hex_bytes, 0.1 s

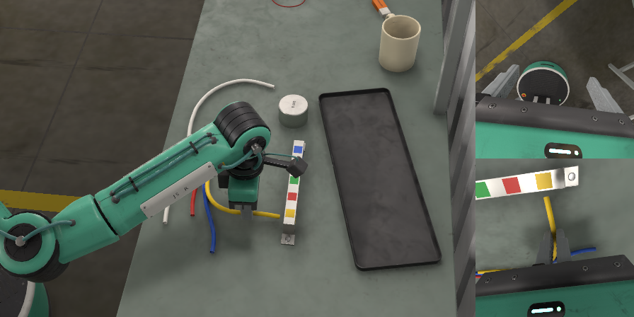R -30 1070 802, 0 100 0, -9 0 -100, 7. L -386 918 1374, 0 100 0, 60 0 -80, 110. Camera 1107, -3 76 65, 100 4 0

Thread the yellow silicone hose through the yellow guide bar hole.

8147FF7FD7FF7FE839FFF800800800800800800000
